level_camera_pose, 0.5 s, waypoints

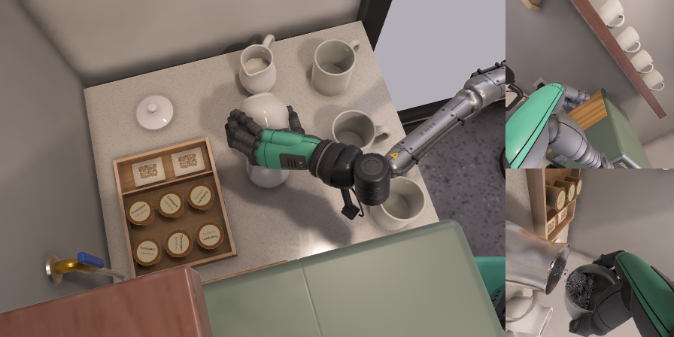R -16 727 324, -29 39 88, -95 -2 -30, 79, tips 16 1 125, 21 93 125, 4 96 125, -13 91 121, -27 89 109. L 364 401 -363, -60 2 80, 80 -1 60, 96, tips 15 12 123, 21 -106 124, 4 -106 125, -13 -107 122, -28 -104 102. Camera 889, -4 95 31, 100 5 0
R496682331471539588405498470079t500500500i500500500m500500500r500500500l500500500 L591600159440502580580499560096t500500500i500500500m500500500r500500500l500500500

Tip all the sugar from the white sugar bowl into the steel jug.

R496681329465521591407500464064t500537497i499479500m500488500r502494500l500502500
